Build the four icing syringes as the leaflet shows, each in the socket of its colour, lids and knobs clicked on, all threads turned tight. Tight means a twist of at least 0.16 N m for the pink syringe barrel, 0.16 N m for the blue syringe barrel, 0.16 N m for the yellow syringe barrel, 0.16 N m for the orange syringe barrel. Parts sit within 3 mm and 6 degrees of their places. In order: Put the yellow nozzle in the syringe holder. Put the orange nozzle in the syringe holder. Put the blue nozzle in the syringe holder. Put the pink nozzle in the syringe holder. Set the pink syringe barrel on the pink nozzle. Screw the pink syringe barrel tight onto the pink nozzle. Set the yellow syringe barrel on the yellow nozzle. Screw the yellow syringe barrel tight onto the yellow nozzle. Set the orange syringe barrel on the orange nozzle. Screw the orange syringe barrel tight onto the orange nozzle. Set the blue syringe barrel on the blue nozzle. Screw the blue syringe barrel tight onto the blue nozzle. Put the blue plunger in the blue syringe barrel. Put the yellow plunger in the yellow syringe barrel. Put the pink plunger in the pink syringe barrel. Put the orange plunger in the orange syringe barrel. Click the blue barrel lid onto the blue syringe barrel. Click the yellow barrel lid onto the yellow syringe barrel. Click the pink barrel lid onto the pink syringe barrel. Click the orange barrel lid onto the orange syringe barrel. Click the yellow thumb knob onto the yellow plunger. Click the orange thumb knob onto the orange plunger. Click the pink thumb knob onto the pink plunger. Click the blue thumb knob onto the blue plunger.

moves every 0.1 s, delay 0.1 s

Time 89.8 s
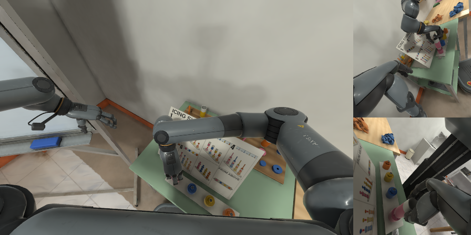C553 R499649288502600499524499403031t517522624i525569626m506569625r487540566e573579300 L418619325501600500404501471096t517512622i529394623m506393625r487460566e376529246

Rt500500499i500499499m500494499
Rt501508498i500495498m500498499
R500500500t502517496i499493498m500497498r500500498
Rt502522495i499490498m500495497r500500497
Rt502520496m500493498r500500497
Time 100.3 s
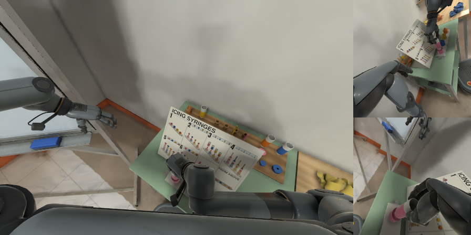C553 R499650288502600499448502586027t513524623i525567625m506568624r486542556e600608251 L418619325501600500404501471096t517512622i529394623m506393625r487460566e376529246

hold
hold
hold
hold
hold
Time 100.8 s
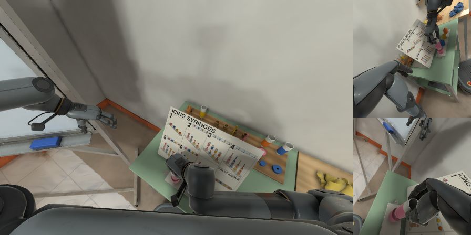C553 R499650288502600499442502582027t515524624i525567625m506567624r486542556e601607252 L418619325501600500404501471096t517512622i529394623m506393625r487460566e376529246

R500500500500506500500
R500500500500511500500t509533488i498483494m500485494
R501500500500509500500
hold
hold
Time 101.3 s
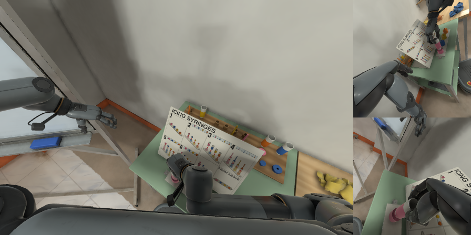C553 R499650288501600499451502587027t514524624i525567625m506568624r486542556e599609250 L418619325501600500404501471096t517512622i529394623m506393625r487460566e376529246

hold
Rt511533488
R500500500
hold
hold
hold
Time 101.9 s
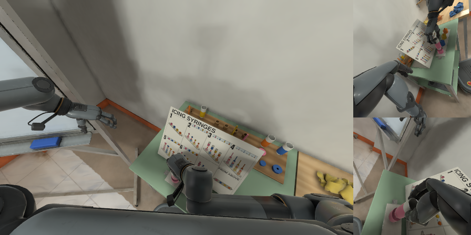C553 R499650288501600499451502587027t516524624i525567625m506567624r486542556e599609250 L418619325501600500404501471096t517512622i529394623m506393625r487460566e376529246

hold
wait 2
R500500500500492500500
R500500500500485500500t507526492i499486496m500489496
R500500500500489500500t502509498i500495499m500496499
Rt498500500i500500499m500501500
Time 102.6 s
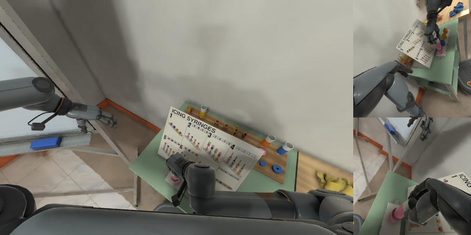C553 R499650288502600499438502578029t518523624i525568625m506567624r486542556e602606252 L418619325501600500404501471096t517512622i529394623m506393625r487460566e376529246

Rt497499500i500501500m500502500
Rt499499500i500501500m500502500
Rt500499500i500502500m500503500
Rt500495500i500505500m500506500r500499502
R501494500t500493499i501508500m500508500r500499505e501497505
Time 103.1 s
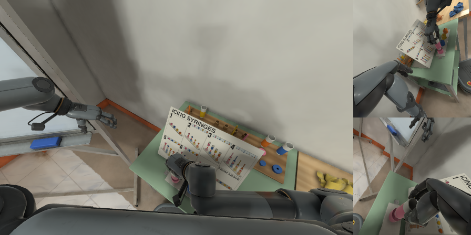C553 R499650288502600499438502579039t516518624i526573625m506573625r487542558e602606252 L418619325501600500404501471096t517512622i529394623m506393625r487460566e376529246

R500487500t500499500i500502500m500502500r500499505
R498481502t500498500i500503500m500503500r500499506
R494478506500499500500t501500500r500499505
R485482516500497500500r500499504
R476489527500495500500
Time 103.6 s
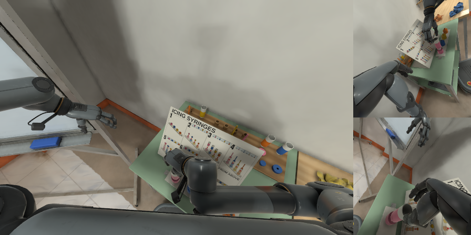C553 R495641291502600499437502577045t517516624i526577625m506578625r487540565e599605260 L418619325501600500404501471096t517512622i529394623m506393625r487460566e376529247

R469494538500494500500r500500501
R464497544500493500500
R463499547500493500500
R464500549500493500500
R466500550500493501500
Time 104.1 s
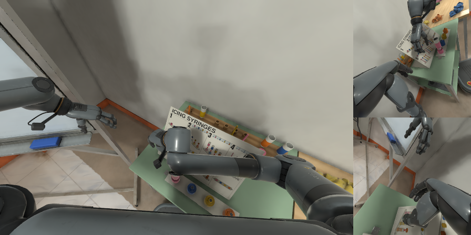C553 R477640315503600498427503569045t517516624i526577625m506578625r487540566e581604279 L418619325501600500404501471096t517512622i529394623m506393625r487460566e376529246

R468501552501493501500e467484531
R471502555501494501500
R475503557501494501500
R481503558501495501500
R488502560501496501500
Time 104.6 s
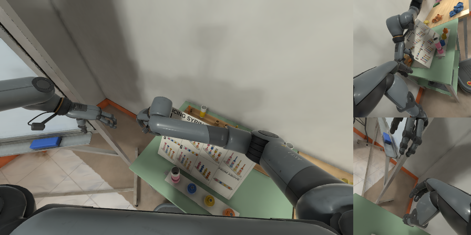C553 R462641345503600498420503560045t517516624i526577625m506578625r487540566e562594294 L418619325501600500404501471096t517512622i529394623m506393625r487460566e376529246

R499502558501497501500
R511503555
R524503550
R535503546501502501500
R545503539501504500500
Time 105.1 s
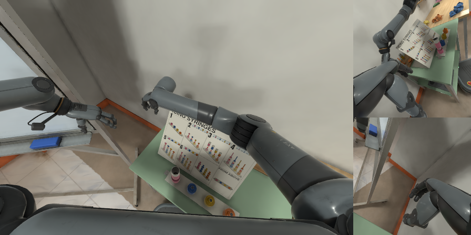C553 R470642373502600498419503558045t517516624i526577625m506578625r487540566e554585300 L418619325501600500404501471096t517512622i529394623m506393625r487460566e376529246

R553503531501506500500
R558503524501507500500e530498499
R559504518500507500500e533498497
R560503514500507500500
R560503511500507500500
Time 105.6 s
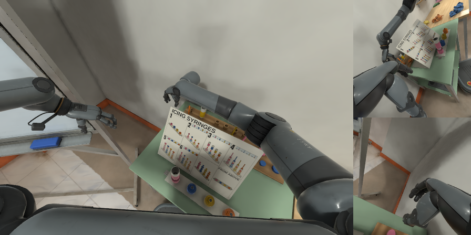C553 R504645386502600498427502568045t517516624i526577625m506578625r487540566e569584299 L418619325501600500404501471096t517512622i529394623m506393625r487460566e376529246

R560504508500507500500
R561505505500507500500
R559506503500507500500
R556507502500507500500
R548509500500506500500
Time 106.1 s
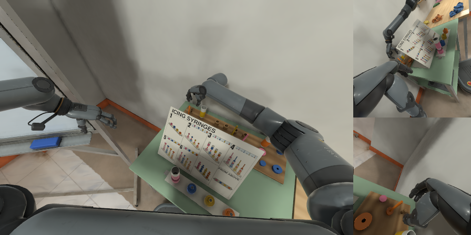C553 R532647388501600499436502577045t517516624i526577625m506578625r487540566e585586292 L418619325501600500404501471096t517512622i529394623m506393625r487460566e376529246

R537510499500505500500e517499491
R523510500500504500500
R513509500
R505507500
R501505500
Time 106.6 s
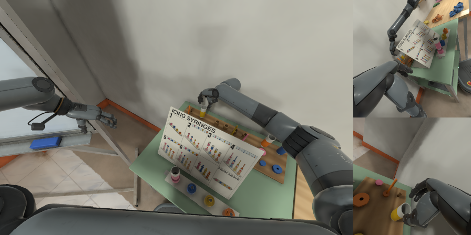C553 R545652388501600499440501580045t517516624i526577625m506578625r487540566e590586288 L418619325501600500404501471096t517512622i529394623m506393625r487460566e376529246

hold
hold
hold
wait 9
R500505500
R499510500
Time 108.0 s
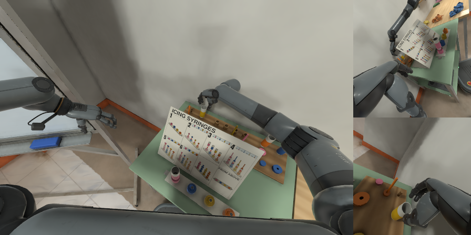C553 R544653388501600499440502580045t517516624i526577625m506578625r487540566e590587289 L418619325501600500404501471096t517512622i529394623m506393625r487460566e376529246

R499514500499500500500
R499515501
R500513501
R500510500t500503500i500497500m500497500
R500506499t500505500i499495500m500495500
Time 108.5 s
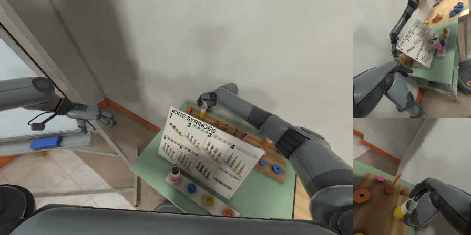C553 R544660388501600498440502580045t517516624i526577625m506578625r487540566e586589289 L418619325501600500404501471096t517512622i529394623m506393625r487460566e376529246

R500503499i499495500m500495500
Rt500504500i499494500m500495500
Rt500504500i499494500m500495500
Rt500504500i499494500m500495500
R500500500t500499500i500499500m500495500
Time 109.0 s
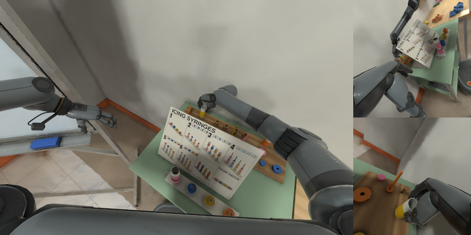C553 R544661388501600498440502580032t517521624i526569625m506570625r487540566e586589289 L418619325501600500404501471096t517512622i529394623m506393625r487460566e376529246

Rt500504499i500497499m500499499
Rt501512497i499494498m500496498r500500498
Rt501517497i499492498m500495498r500500497
R500499500t501515497r500500497
R500494500m500494498r500500497
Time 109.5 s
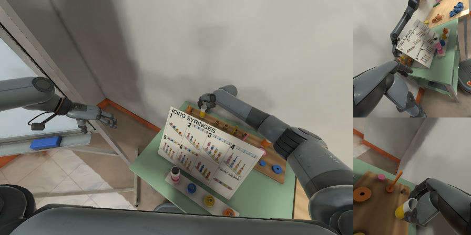C553 R544661388501600498440502580029t517523623i525568625m506568624r487540564e586589289 L418619325501600500404501471096t517512622i529394623m506393625r487460566e376529246

R500486500r500500497
R500476499r500500497
R501469496500499500500
R505468484500496500500r500501497
R508470471500492500500i499491498
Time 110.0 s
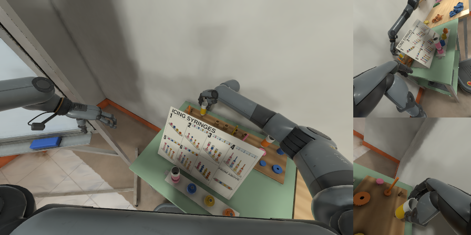C553 R545649385501600498438502578029t517523623i525568625m506568624r487541559e594585286 L418619325501600500404501471096t517512622i529394623m506393625r487460566e376529246

R512471460500488500500t502517496m500493497r500501498
R514471453499486500500t502519495i499489497m500492497r500501498e539482472
R514472450499485500500m500491497r500501499
R514474449499484500500t502519495r500501499
R513475449499484500500
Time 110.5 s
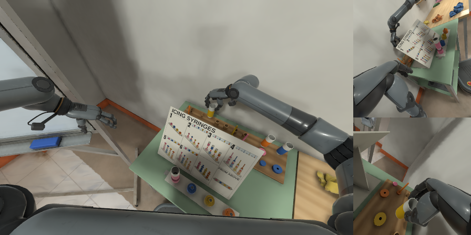C553 R551634364502600499422502563029t517523623i525568625m506568624r487542557e613576271 L418619325501600500404501471096t517512622i529394623m506393625r487460566e376529246

R513476450498485501500
R512479456498487501500
R510483464499489500500
R507487474499492500500
R504492484498495500500
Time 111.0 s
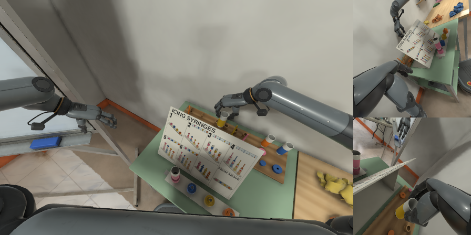C553 R557622339501600499409502542029t517523623i525568625m506568624r486543556e623565256 L418619325501600500404501471096t517512622i529394623m506393625r487460566e376529247

R502496493
R501499498
hold
hold
hold
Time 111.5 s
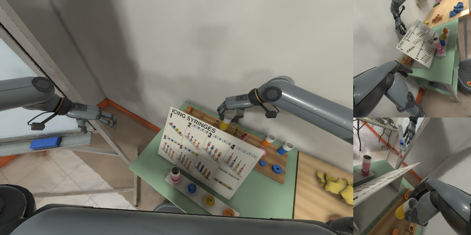C553 R558621337501600497408502540029t517523623i525568625m506568624r486543556e624564255 L418619325501600500404501471096t517512622i529394623m506393625r487460566e376529246

hold
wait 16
L504500500
L510500499
L518500499
L525499499
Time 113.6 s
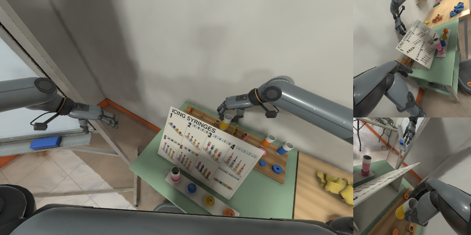C553 R558621337501600497408502540029t517523623i525568625m506568624r486543556e624564255 L423619325501600500404501471096t517512622i529394623m506393625r487460566e376529247

L528499499
L528499499
Rt503519495 L522500498
L515500498
L507500500
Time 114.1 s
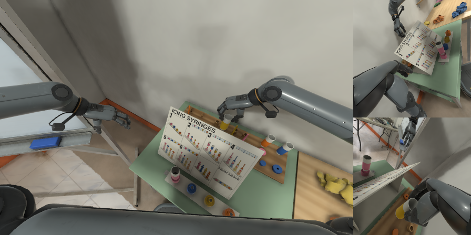C553 R558621337501600497408502540029t517523623i525568625m506568624r486543556e624564255 L434619324501600500404500471096t517512622i529394623m506393625r487460566e376531250

L502500500
hold
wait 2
R500497500e500494500 L500497500e500496500
R500490500e500487500 L500490500e500489500
R500482500e500481499 L500482500e500482500
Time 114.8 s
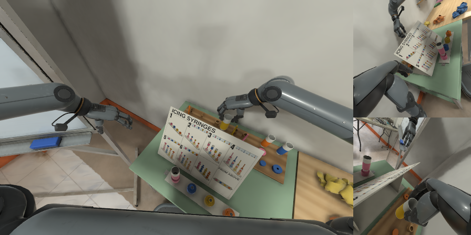C553 R558621337501600498408502540029t518523623i525568625m506568624r486543556e624563255 L435619324501600500404501471096t517512622i529394623m506393625r487460566e376531250

R500477499e500478499 L499477499e500478499
R500475499e500476499 L500475499e500477498
R500476499e500477499 L500476500e500478499
R500481500e500480500 L500481500e500479501
R500489501e500486500 L500489500e500485502
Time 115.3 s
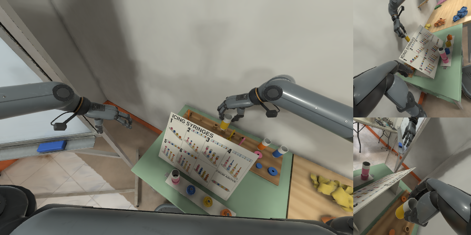C553 R558620337501600498408502540029t518523623i525568625m506568624r486543556e624562255 L435618324501600500404501471096t517512622i529394623m506393625r487460566e376530250

hold
hold
hold
hold
hold
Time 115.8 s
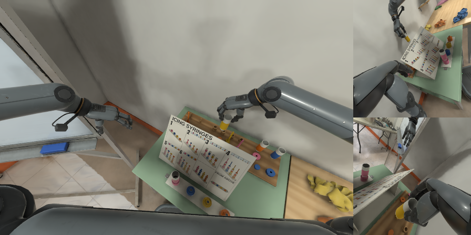C553 R558622337501600498408502540029t518523623i525568625m506568624r486543556e624563255 L435619324501600500404501471096t517512622i529394623m506393625r487460566e376531250

B500500499
B499500493
B497500480
R501500499 L501500500 B494500463
B492500449
R503500497501500501500 B490501439
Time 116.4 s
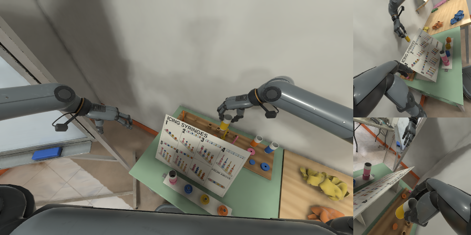C553 R558622337502600497408503540029t518523623i525568625m506568624r486543556e625563254 L435620324501600500404501471096t517512622i529394623m506393625r487460566e376531250

Rt501519495m500492498 L502499499 B489501432
R501499499 L501499500 B488501428
B488501427
B488501428
B489501433
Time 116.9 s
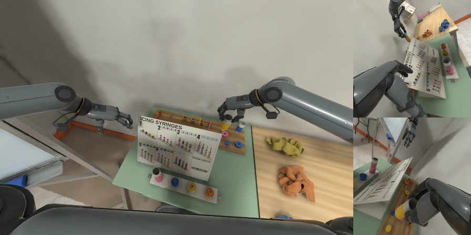C553 R558622337501600498408501540029t517523623i525568625m506568625r486543556e623563258 L435619324501600500404501471096t517512622i529394623m506393625r487460566e375531248

B490501441
L500500499 B492501452
B494500465
R498500501 B497500480
L497501500
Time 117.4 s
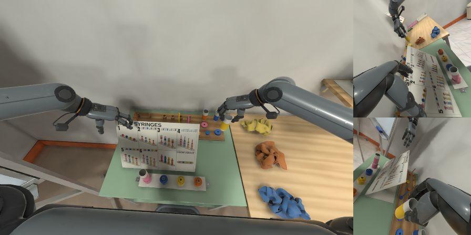C553 R558622337501600498408501540029t517523623i525568625m506568625r486543556e624563255 L435619324501600500404501471096t517512622i529394623m506393625r487460566e375531251

R497500502
R498500501
hold
hold
hold
